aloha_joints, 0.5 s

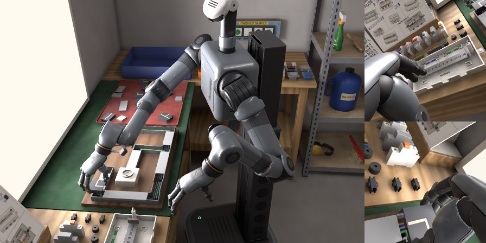R joints 59 -1 -61 61 26 -60 45, 616 199 878, 0 0 -100, 88 47 0, 55, tips 17 11 124, 27 82 125, 6 83 124, -14 43 57. L joints -25 29 55 140 65 -99 -9, 297 504 1024, 0 0 -100, -100 0 0, 96, tips 17 13 122, 29 -106 123, 6 -107 125, -18 -107 121. Torso joints 674. Base. Camera 439 1307 1839, -13 -83 -54, -98 17 -4
[-0.432, 0.507, 0.966, 2.446, 1.130, -1.722, -0.165, 1.00, 0.017, 0.013, 0.122, 0.029, -0.106, 0.123, 0.006, -0.107, 0.125, -0.018, -0.107, 0.121, 1.023, -0.019, -1.067, 1.072, 0.447, -1.055, 0.784, 0.57, 0.017, 0.011, 0.124, 0.027, 0.082, 0.125, 0.006, 0.083, 0.124, -0.014, 0.043, 0.057, 0.674, 0.000, 0.000, 0.000]

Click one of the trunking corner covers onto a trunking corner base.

[-0.432, 0.506, 0.965, 2.444, 1.129, -1.720, -0.167, 1.00, 0.017, 0.013, 0.122, 0.029, -0.106, 0.123, 0.006, -0.107, 0.125, -0.018, -0.107, 0.121, 1.045, -0.027, -1.103, 1.050, 0.466, -1.033, 0.815, 0.42, 0.021, 0.046, 0.116, 0.025, 0.062, 0.122, 0.006, 0.065, 0.120, -0.013, 0.043, 0.057, 0.674, 0.000, 0.000, 0.000]
